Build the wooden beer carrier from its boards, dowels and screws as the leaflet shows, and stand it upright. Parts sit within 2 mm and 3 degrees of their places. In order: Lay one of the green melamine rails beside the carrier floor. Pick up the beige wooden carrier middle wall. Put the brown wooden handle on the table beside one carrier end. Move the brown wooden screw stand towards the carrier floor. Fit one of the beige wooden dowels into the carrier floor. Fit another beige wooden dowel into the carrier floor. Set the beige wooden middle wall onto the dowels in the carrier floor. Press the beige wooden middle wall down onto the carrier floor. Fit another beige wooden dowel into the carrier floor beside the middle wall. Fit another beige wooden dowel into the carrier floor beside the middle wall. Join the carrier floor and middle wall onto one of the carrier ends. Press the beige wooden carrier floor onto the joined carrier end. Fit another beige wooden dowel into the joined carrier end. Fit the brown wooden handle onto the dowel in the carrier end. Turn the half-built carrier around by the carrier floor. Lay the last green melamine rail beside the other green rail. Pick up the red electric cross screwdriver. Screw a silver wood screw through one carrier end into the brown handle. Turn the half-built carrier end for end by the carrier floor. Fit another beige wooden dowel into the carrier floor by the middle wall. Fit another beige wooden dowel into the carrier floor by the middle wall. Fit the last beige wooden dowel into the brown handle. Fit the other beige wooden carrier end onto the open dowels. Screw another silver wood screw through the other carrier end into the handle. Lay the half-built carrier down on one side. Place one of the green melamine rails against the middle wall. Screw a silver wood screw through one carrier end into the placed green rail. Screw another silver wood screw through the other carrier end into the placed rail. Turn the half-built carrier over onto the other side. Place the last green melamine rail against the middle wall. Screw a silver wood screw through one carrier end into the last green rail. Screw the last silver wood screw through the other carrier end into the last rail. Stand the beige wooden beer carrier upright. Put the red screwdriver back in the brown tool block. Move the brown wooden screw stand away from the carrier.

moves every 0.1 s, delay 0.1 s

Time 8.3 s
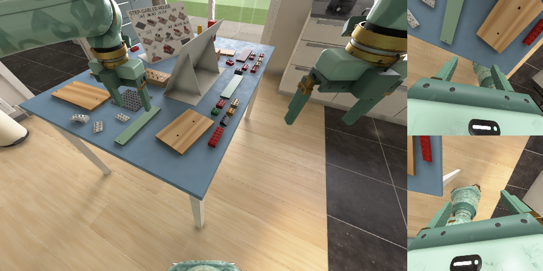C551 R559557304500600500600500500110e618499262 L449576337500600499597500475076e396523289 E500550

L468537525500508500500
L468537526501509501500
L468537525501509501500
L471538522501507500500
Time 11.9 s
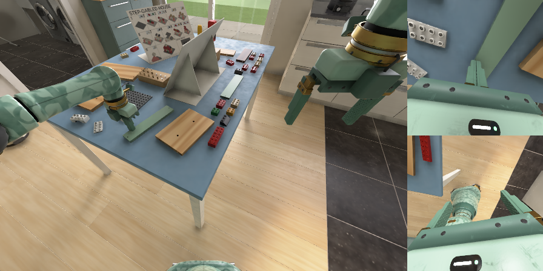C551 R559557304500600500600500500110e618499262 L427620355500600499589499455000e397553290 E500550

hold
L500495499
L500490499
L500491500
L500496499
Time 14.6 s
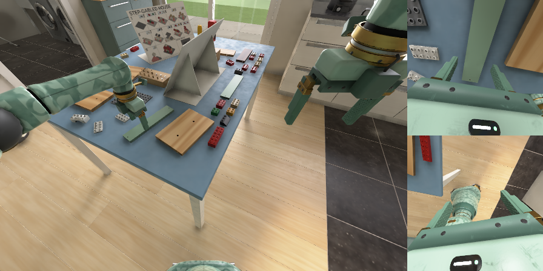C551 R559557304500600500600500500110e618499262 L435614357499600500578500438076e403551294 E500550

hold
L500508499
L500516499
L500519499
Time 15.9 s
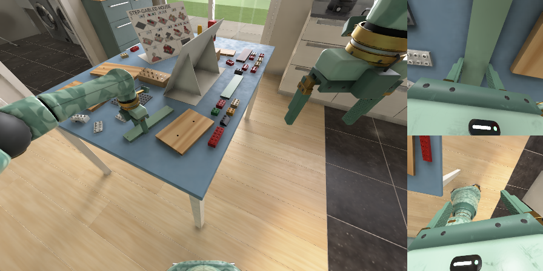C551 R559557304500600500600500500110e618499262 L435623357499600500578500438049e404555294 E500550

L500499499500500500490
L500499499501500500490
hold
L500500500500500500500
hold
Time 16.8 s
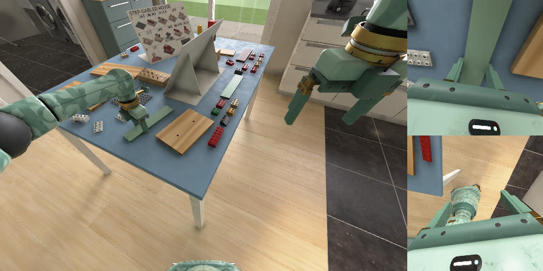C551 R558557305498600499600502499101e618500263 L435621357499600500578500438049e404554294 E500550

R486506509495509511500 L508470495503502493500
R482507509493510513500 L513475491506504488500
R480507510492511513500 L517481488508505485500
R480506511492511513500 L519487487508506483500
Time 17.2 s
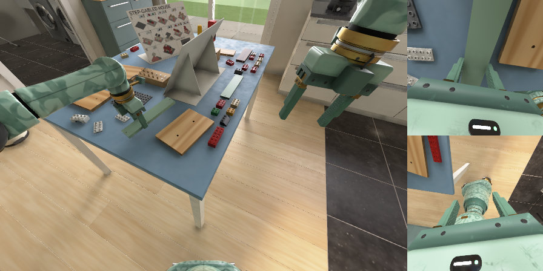C551 R552559308483598491598516486076e618505267 L439611355511599506576496435049e398552291 E500550

R481507511491511513500 L521490487508506483500
R481506511490511513500 L521490488509505483500
R481506511490511513500 L521490489510505483500
R481506511490511513500 L522490489510505483500
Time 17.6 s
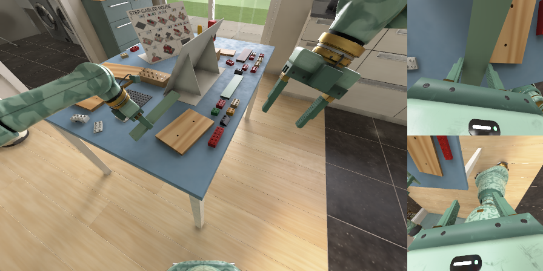C551 R543562314461590481588531465076e617512274 L449606349538591518567486427049e387556281 E500550

R481506511489510512500 L523490488511505483500
R481506511488510512500 L523490489511505483500
R481506511488509512500 L523489489511505484500
R482505511487509512500 L523489489511505484500
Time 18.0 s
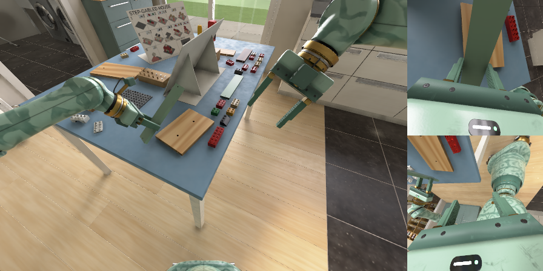C551 R536565318445579474577537449076e615518278 L457603345557578527559484421049e383560275 E500550

R482505511487509511500 L523489489512504484500e493510485
R482505511486508511500 L524488490512504484500
R482505511486508511500 L524487490512503485500
R482505511486507511500 L524488490512503485500
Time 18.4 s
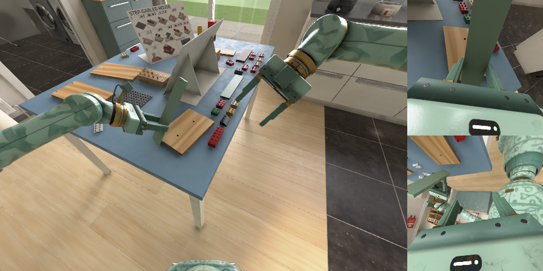C551 R527567324428561467563536431076e611527285 L469597341576555535550486414049e380566267 E500550

R482504511485507511500e488516512 L524487490512503484500
R482504511485506510500 L525486489512503484500
R483504512485506510500 L525485490513502485500
R483504511484505510500 L526485490513502485500
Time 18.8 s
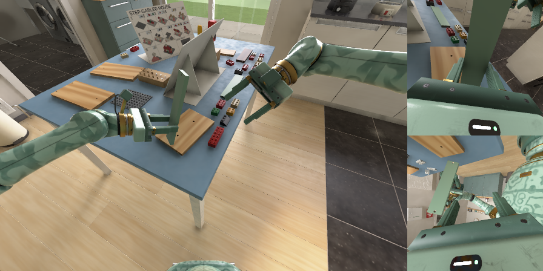C551 R519569329417542462551528419076e605535291 L479592337587530540544492410049e382575263 E500550

R483504511484504510500 L526485490513501485500
R482504512484504510500 L525485490512501486500
R483504512484503510500 L520487492510500488500
R483504512484503510500 L514490494508500491500
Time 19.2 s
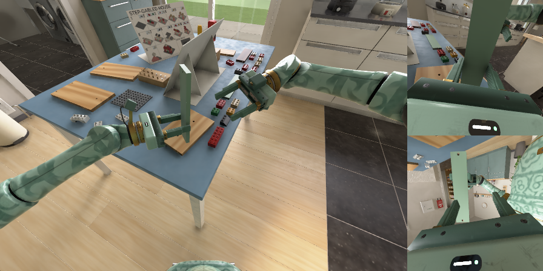C551 R513571334411522459544515412076e599542294 L488586333591508541541498409049e387585260 E500550

R479503509484502509500 L508494496505500495500
R474503505485501508500
R472502498491501505500
R474500492
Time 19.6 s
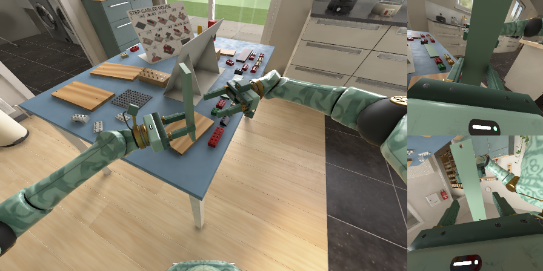C551 R502573337409501458542500409076e586553298 L491584332591500542542501409049e392592257 E500550

R484499493500501501500
R495500496
R500500499500500500500
hold
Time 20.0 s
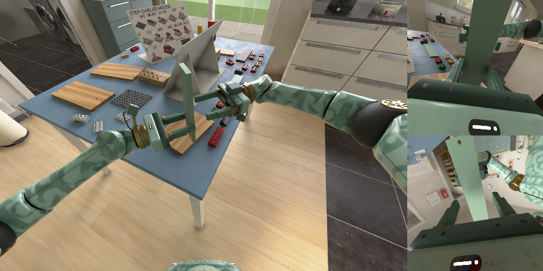C551 R498572335409500459541500409076e586554299 L491584332591500542542501409049e392592258 E500550

hold
hold
hold
R490499496500500501500e496497502
R481498493e494498502
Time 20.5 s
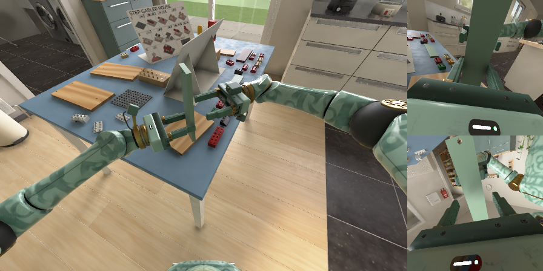C551 R497572335409500459541500409076e585553299 L491584332591500542542501409049e392592258 E500550

R478498491501500501500
R482499492
R490500495
hold
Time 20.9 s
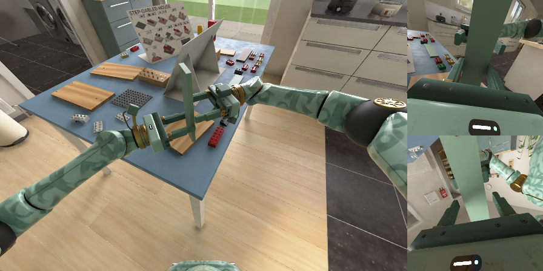C551 R490572332409499459541501409076e583554299 L491584332591500542542501409049e392592258 E500550

R500499499
hold
R500499499500500500460
R500499499500500500460
R500500499500500500460
R500500499500500500460
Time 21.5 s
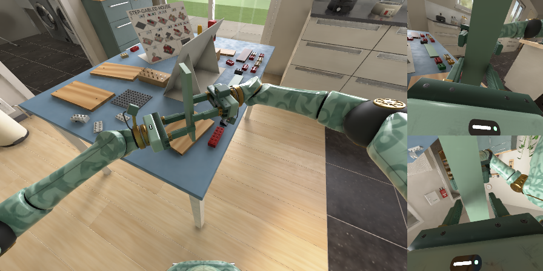C551 R489572332409499459541501409049e583554299 L491584332591500542542501409049e392592258 E500550

R500500499500500500490
R500499499500500500490
R500499499500500500490 L500499500500500499500
hold
hold
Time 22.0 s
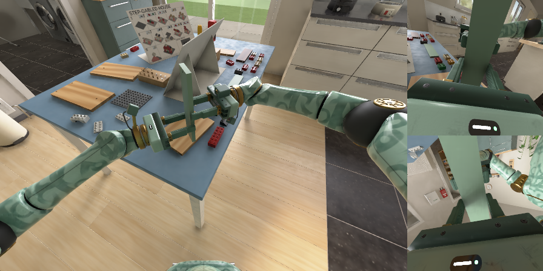C551 R489572332409499459541501409049e583554299 L491584332591500541541501409049e392592257 E500550

hold
hold
L500499499500500500522
hold
hold
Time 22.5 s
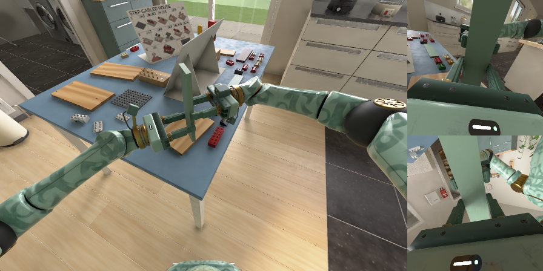C551 R489572332409499459541501409049e583554299 L491584332591500541541501409071e392592258 E500550

hold
L494500497
L482500491499500500500
L473500487498500504500
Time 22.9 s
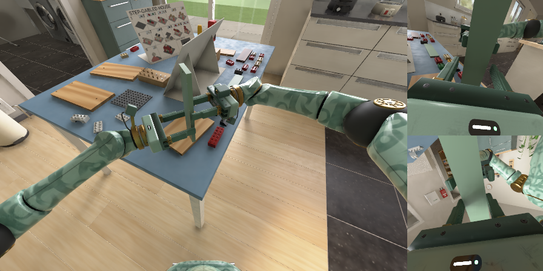C551 R489572332409499459541501409049e583554299 L488584330591500541541500409071e390592255 E500550

L471499485496500510500
L475499486494500514500
L478499488493500516500e467446505
L480499489492500517500
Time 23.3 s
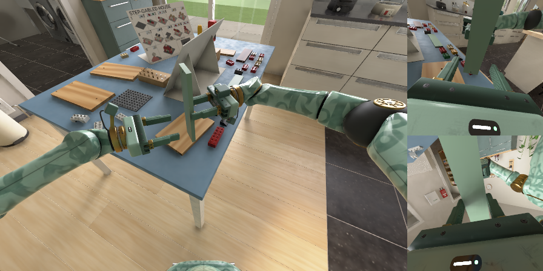C551 R489572332409499459541501409049e583554299 L478584326590516541542500409071e379580252 E500550

L480499490492500518500
L480499489492500518500
L480499489492500517500
L480499489492501517500
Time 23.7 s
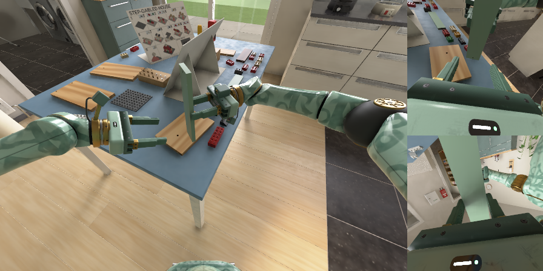C551 R489572332409499459541501409049e583554299 L468584321581546538542500409071e370560253 E500550

L480499489492501517500
L480499489492500517500
L480499488492500517500
L479498488492500518500
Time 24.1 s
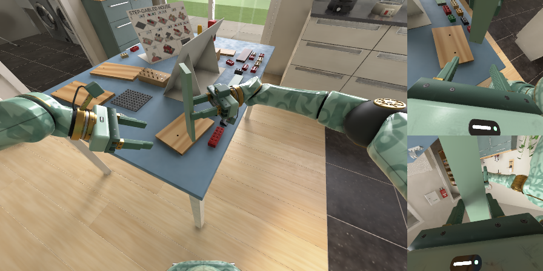C551 R489572332409499459541501409049e583554299 L460584316566568531542500409071e368553253 E500550

L479498488492501518500
L480498488492501517500
L480498488491500517500
L479497487491500517500
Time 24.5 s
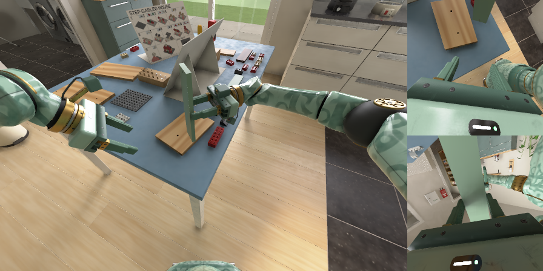C551 R489572332409499459541501409049e583554299 L452583312550584524542501409071e368549255 E500550

L479497487492501517500
L479497488492501517500
L479497488491501518500
L478496488491500518500
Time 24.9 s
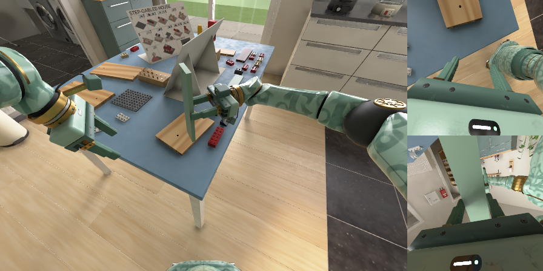C551 R489572332409499459541501409049e583554299 L442582307528595513542501409071e369545259 E500550

L479496488492500517500
L482496488493501515500
L485496491494501512500
L491497494495501508500
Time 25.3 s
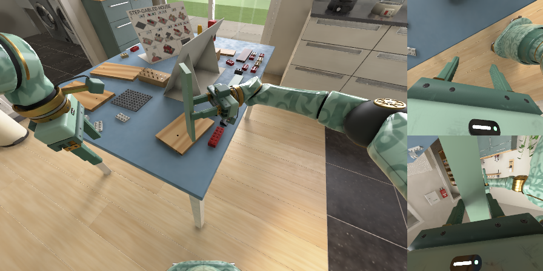C551 R489572332409499459541501409049e583554299 L433581303505600503542501409071e371541263 E500550

hold
L500500498
L500500499
hold
B500498503
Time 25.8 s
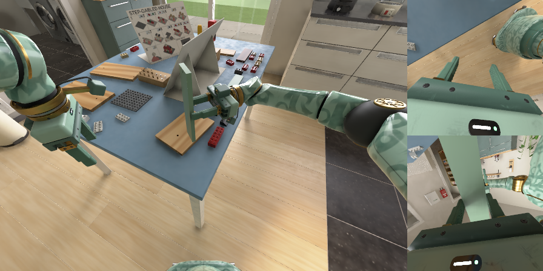C551 R489572332409499459541501409049e583554299 L432580302500600500541500409071e372539264 E500550

B500494510
B500487522
B500480534
B500474545
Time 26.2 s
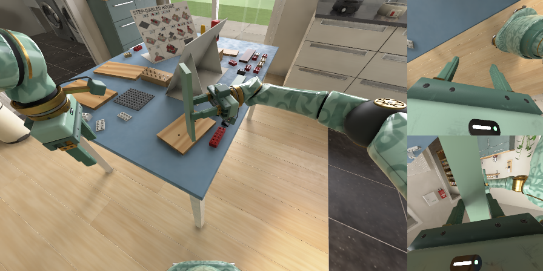C551 R489572332409499459541501409049e583554301 L432580302500600500541500409071e372539262 E500550

B500469554
B501463563
B502459570
B502456576
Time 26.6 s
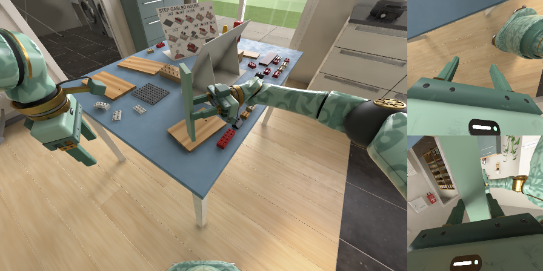C551 R489572332409499459541501409049e583554302 L432580302500600500541500409071e373539261 E500550

B502454579
B502454580
B502453581
B501455578
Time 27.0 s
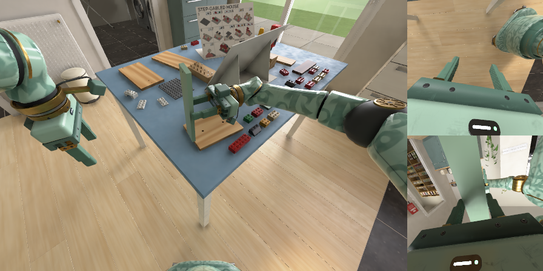C551 R489572332409499459541501409049e583554300 L432580302500600500541500409071e372539264 E500550

B501457573
B501461567
B501465561
R500500500 B501470552
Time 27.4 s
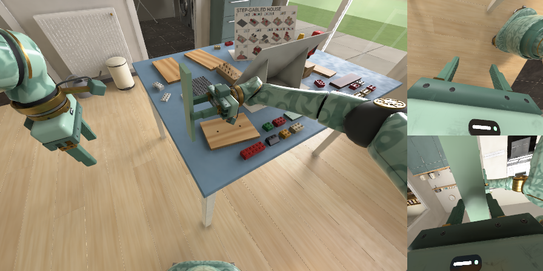C551 R489572332409499459541501409049e583554301 L432580302500600500541500409071e372539261 E500550

B500476541
B500482530
B500489518
hold
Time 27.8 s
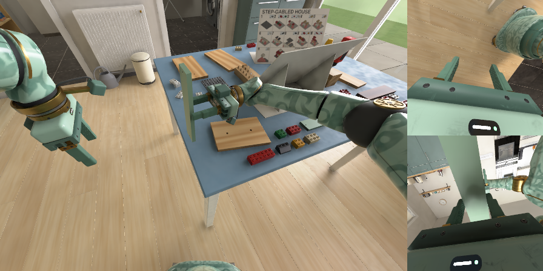C551 R489572332409499459541501409049e583554300 L432580302500600500541500409071e372539264 E500550

hold
hold
hold
R501500499505500498500
